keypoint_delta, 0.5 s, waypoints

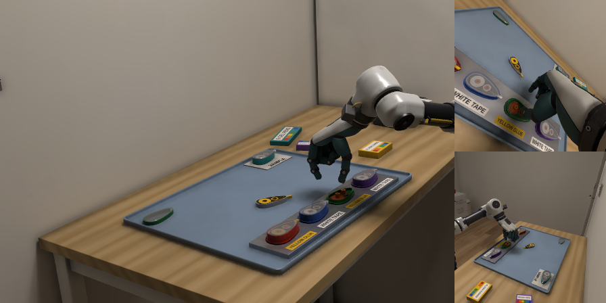R 185 481 1246, 0 100 0, -82 0 57, 24, tips 15 20 124, 15 74 125, 6 43 74, -9 40 66, -21 39 59. Base. Camera 546, -2 31 95, 100 8 0

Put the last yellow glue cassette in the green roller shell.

R364505506482500479520500519t500499500i500500500m500500500r500500500l499500499 B500500500
